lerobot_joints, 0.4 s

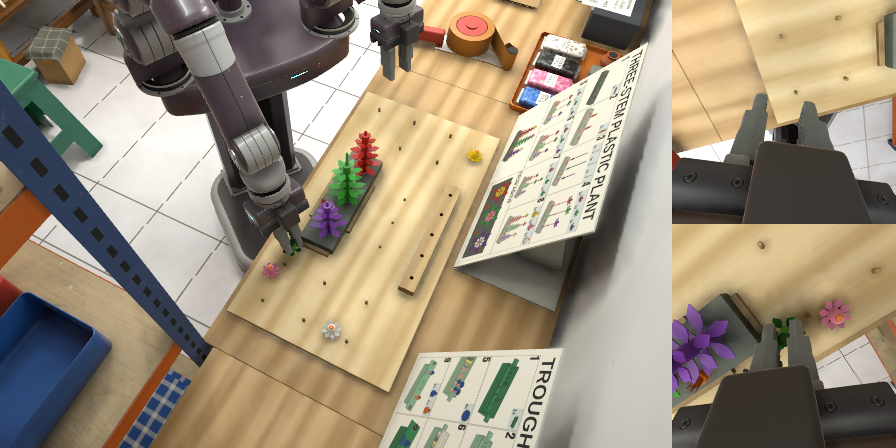R joints -11 25 18 100 2 21 -4, 505 -103 56, 26 6 -96, 22 -98 -1, 12. L joints 15 -15 14 143 2 30 -6, 269 242 133, 14 2 -99, 19 -98 0, 32. Torso joints 649. Camera 937 -208 873, -46 21 -87, 43 90 -1
{"right_j1.pos": -10.5, "right_j2.pos": 25.1, "right_j3.pos": 18.3, "right_j4.pos": 99.7, "right_j5.pos": 2.4, "right_j6.pos": 21.1, "right_j7.pos": -4.1, "right_grip.pos": 13, "left_j1.pos": 15.3, "left_j2.pos": -15.4, "left_j3.pos": 13.7, "left_j4.pos": 143.3, "left_j5.pos": 1.8, "left_j6.pos": 30.3, "left_j7.pos": -5.9, "left_grip.pos": 34, "t1.pos": 649.2}

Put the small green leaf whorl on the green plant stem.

{"right_j1.pos": -13.3, "right_j2.pos": 17.6, "right_j3.pos": 13.2, "right_j4.pos": 99.6, "right_j5.pos": 4.0, "right_j6.pos": 34.1, "right_j7.pos": -11.3, "right_grip.pos": 0, "left_j1.pos": 15.3, "left_j2.pos": -15.4, "left_j3.pos": 13.7, "left_j4.pos": 143.3, "left_j5.pos": 1.8, "left_j6.pos": 30.3, "left_j7.pos": -6.0, "left_grip.pos": 34, "t1.pos": 649.2}
